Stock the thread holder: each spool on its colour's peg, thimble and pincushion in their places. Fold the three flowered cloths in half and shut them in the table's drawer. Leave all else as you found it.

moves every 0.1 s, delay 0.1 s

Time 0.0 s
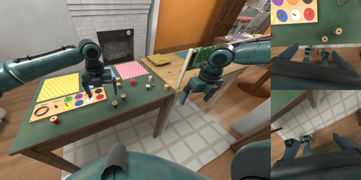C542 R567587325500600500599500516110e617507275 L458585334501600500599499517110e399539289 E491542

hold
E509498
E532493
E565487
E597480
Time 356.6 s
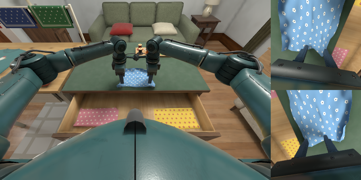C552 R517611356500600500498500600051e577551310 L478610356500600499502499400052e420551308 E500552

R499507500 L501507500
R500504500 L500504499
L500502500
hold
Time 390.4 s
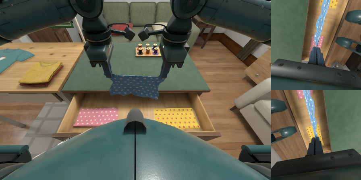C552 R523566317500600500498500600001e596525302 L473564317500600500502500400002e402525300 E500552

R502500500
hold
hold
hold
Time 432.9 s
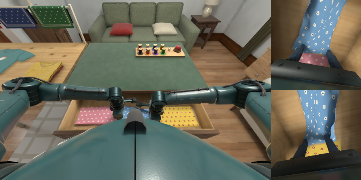C552 R521645306499600501497499600056e594566298 L476644313502600501502501400073e405566297 E500552

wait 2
R506510500499501499503 L494510499500500502503
L495510500500500502503
R505509501499500498506
hold
R504510502499500499504 L496510499500500501503
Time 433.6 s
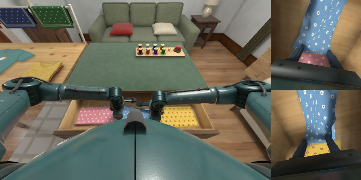C552 R522645306499600501498499600060e594566298 L476644313501600501502501400076e405566298 E500552

hold
R503509502500501499504 L497510499
hold
R503509501499500499500
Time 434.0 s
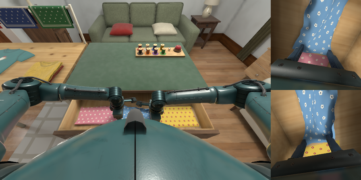C552 R522645307499600501498499600066e594566298 L476644313501600501502500400078e405566297 E500552

hold
L497510499500500501503
hold
L497509499
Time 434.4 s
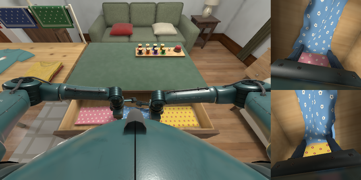C552 R522645307499600501498499600066e594566298 L476644313501600501502501400079e405566298 E500552

R503510500
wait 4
R503509500 L497508498
R503507500 L497507499
R503504500 L497504499
R503501500500500499496 L497500499500500501493
R502497500 L498496499
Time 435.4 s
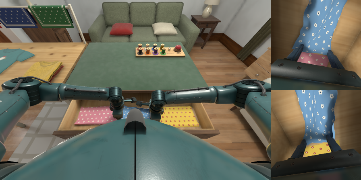C552 R522645307500600501498499600066e594566297 L475644312501600500502500400079e405565297 E500552

R501493499500500500490 L500492499500500501490
R499491499499500500490 L502490499500500500490
R497492499499500500483 L504491499500500500485
R495493499 L505493498
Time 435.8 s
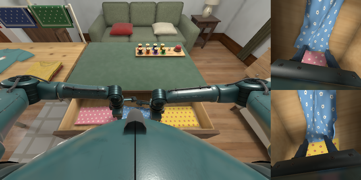C552 R522642306500600500498500600048e594565298 L475640312500600500502500400058e405564297 E500552

R494494499500500500487 L507494497500500500487
R493495499 L508495497
R492497499500500500492 L508496497500500500491
R491499499 L508498497
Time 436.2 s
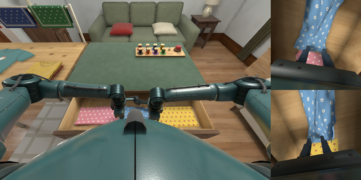C552 R519639306500600500498500600026e593564299 L479637311500600500502500400036e407564299 E500552

R491501499500500500491 L509500497500500500492
R491502499 L510502497
R491502500 L510503498
R492502500 L509503498
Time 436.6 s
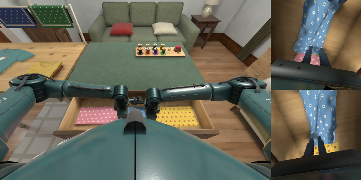C552 R515639305500600500498500600013e589565300 L483637309500600500502500400024e410564300 E500552

R493503500 L507502498501500500500
R495502500 L505502498
R497501500 L504502499
hold
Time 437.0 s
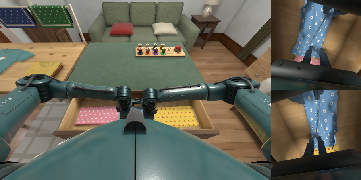C552 R512640305500600500498500600013e586566301 L486638309500600501502501400024e413566301 E500552

L500500500
hold
hold
hold
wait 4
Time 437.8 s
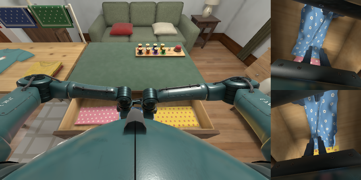C552 R512640305500600500498500600013e586567301 L486638309500600501502501400024e413566301 E500552

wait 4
R500501500 L500501500500500500503
R500502500 L501502501499500500504
R499504500 L501504501
R499505500501500500500 L501505502
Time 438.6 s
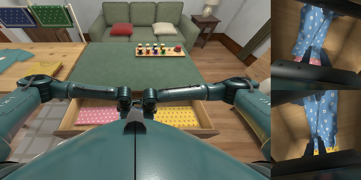C552 R512640305500600500498500600013e586567301 L486639309500600501502501400028e413566301 E500552

R499506499 L500506501
R499506499 L501507501
R500506500 L501507501
R500505501 L500506500
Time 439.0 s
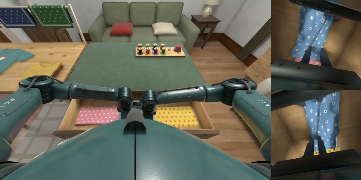C552 R512643305500600501498499600013e585568301 L486641309500600500502500400028e414567300 E500552

R500503501 L500504500
R500502500 L500502500
L500501500
hold
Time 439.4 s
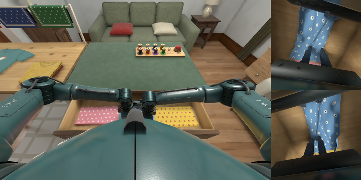C552 R512644305500600501498499600013e585569301 L486643310500600500502500400028e415568300 E500552

hold
hold
R500503500 L500503500
R500506500 L500506500
R500507500 L500507500
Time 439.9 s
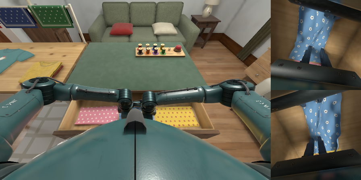C552 R512645305500600501498499600013e585569301 L486644310500600501502501400028e415569300 E500552

R500509500 L500508500
L500509500
R500508500
L500508500
R500507500
L500507500
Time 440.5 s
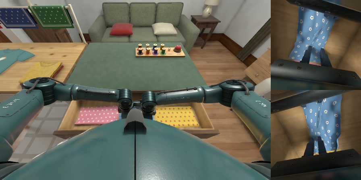C552 R512645306500600501498499600013e585569301 L486644310500600501502501400028e415569300 E500552

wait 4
R501507500500500500504 L500507500500500500503
hold
R501507500499500500507 L499507500500500500506
R501508500 L499507500
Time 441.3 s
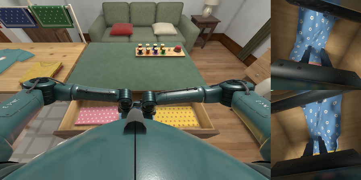C552 R512645306500600501498499600021e585569301 L486644310500600501502501400034e415569300 E500552

R502508500500501500505 L498508501499500500504
hold
R503508500499500500505 L497508500500500500504
L497508501
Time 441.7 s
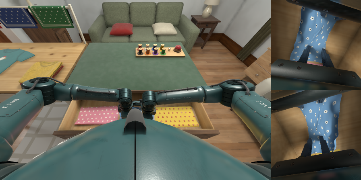C552 R512645307499600501498499600029e585569301 L486644311501600501502501400040e415569300 E500552

R503508499500500499505 L497508501500500501505
R504508500
R504509500499500499505 L496508500499499501504
L496509501
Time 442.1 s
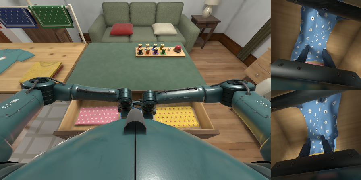C552 R512645307499600501498499600038e585569301 L486644311501600501502501400047e415569300 E500552

L496509501500500501500
hold
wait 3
R504509499500500499504 L496508500500499501504
R505509499 L495508501
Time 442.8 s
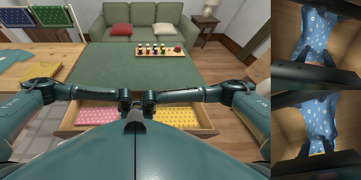C552 R512645307499600501498499600038e585569301 L486644311501600501502501400047e414569300 E500552

R506509500499500499507 L495509501499500501507
R506509500 L494509501
R506509500500500499504 L494509501500500501504
R507509500 L493509501
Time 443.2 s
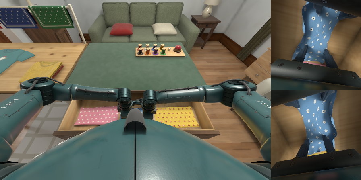C552 R512645308498600501498499600047e586569301 L486644311501600501502501400056e414569300 E500552

R508509500500500498504 L493509501500500502504
R508510500 L492509501
R508510500500500498504 L492509501500500502504
R509509500 L492509501
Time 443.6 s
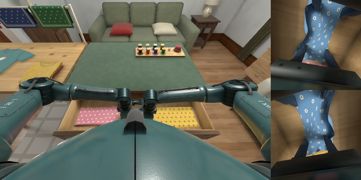C552 R513645308498600501498499600054e586569300 L485644312501600501502501400063e413569300 E500552

R509510500 L492509501
hold
L492509501
L492509501500499502500
hold
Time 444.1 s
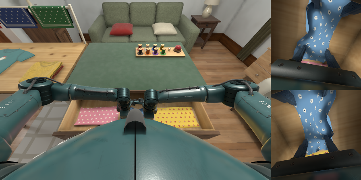C552 R513645308498600501499499600055e587569300 L485644312502600500501500400063e413568300 E500552

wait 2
L492510501
R507509500 L493509501
R505508500 L495508500
R504506500 L496506500
R504503500 L496503500
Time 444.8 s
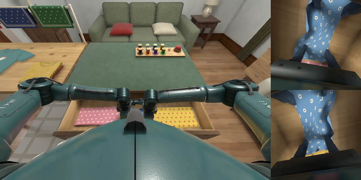C552 R513645308498600500499499600055e587569300 L485644312502600500502500400063e413568300 E500552

R503498500 L496499500
R502493499 L497493500500500501500
R502488500500499500512 L498487500500500500509
R505485500 L495485500
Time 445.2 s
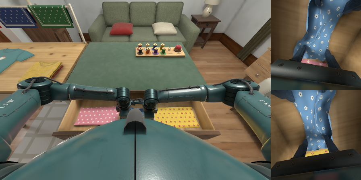C552 R514643308500600501498499600055e587568300 L484642311500600500502500400063e412568300 E500552

R507484500500500500524 L492485501500500500513
R508484500 L490485500
R508485500500500500514 L490485500500500500507
R507488499 L492488500
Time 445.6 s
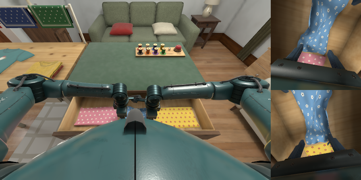C552 R517636308500600501498499600079e591564300 L481635311501600500502500400082e408564299 E500552

R505491500500500500503 L494491500
R503494501 L496494500
R502496500 L498496500
hold
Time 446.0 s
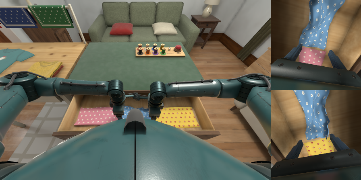C552 R519632308499600501498499600090e594562299 L478631311501600501502501400088e405561299 E500552

L499500500500500501503
hold
hold
hold
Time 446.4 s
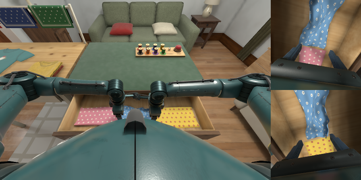C552 R519631308500600501498499600090e594561299 L478630311500600500502500400091e405561299 E500552

hold
R500501500500500500495 L500501501
R501502500499500500491 L500502501
R501504500 L500504501
R501505500500500500495 L500505502499500500500
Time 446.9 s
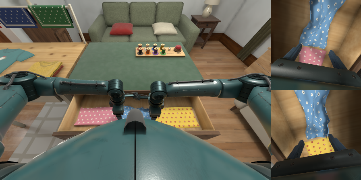C552 R520632308500600500498500600081e594562299 L478631311500600500502500400091e405561299 E500552

R500507500 L499506502
R501507500500500500496 L499506502
R501507500 L498507503
R501507501500500500495 L499507503
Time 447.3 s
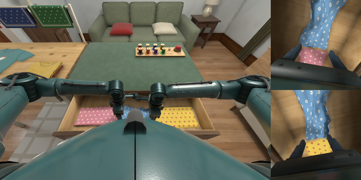C552 R520635308500600500498500600072e594563299 L477634312500600500502500400091e406562298 E500552

R501508501 L499506503
R501508500499500500500 L499506503
R501507500 L499507503499500500500
R501506500500500500503 L499507502
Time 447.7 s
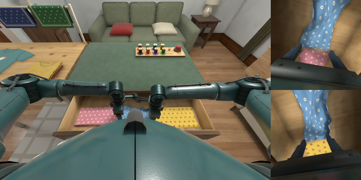C552 R520638308500600499498501600067e594564298 L477636314500600499502499400091e406563298 E500552

R500506501 L499506502
R500506501500500500506 L499505501
R500505501 L500504500
R500504501500500500503 L500504500
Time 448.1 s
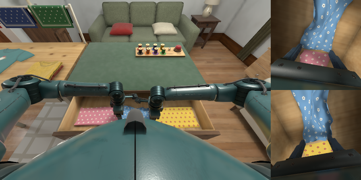C552 R520640308500600499498501600073e593565298 L476639314500600499502499400091e406564298 E500552

R500504502 L500504500
R500504502500500500503 L500504500
R500504502 L500504501
R500504501500500500503 L500504501
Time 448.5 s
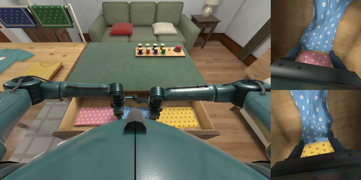C552 R520642309500600499498501600079e593566298 L476640314500600499502499400091e406565298 E500552

R500503501 L500505500
R500503502 L500504499
R500503502 L500504500
R500503501 L500503500
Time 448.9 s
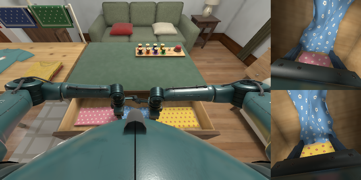C552 R521644310500600499498501600082e593567298 L476642314500600499502499400091e407566297 E500552

R500502501 L500502500
L500501500500500500497
R500501500 L500501500500500500496
hold
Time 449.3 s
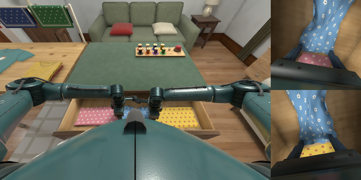C552 R521644310500600499498501600082e592567298 L476643314500600499502499400087e407567297 E500552

L500500500500500500503
hold
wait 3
R500501500 L500501500
R500504500 L500504500
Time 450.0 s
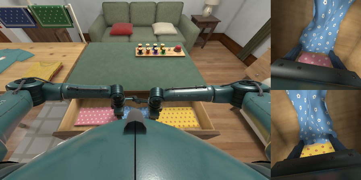C552 R520645310500600499498501600082e592567298 L476643314500600499502499400090e407567297 E500552

R500507500 L500507500
R500509500 L500508500
L500509499
hold
hold
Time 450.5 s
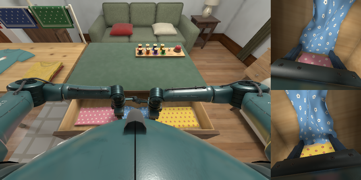C552 R520645311500600500498500600082e592568298 L476644315500600500502500400090e407567298 E500552

R500509499
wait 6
L500509499498500499503
R501508498 L499509498
R502508498498500500503 L498509497498501500505
R503509498 L496509497
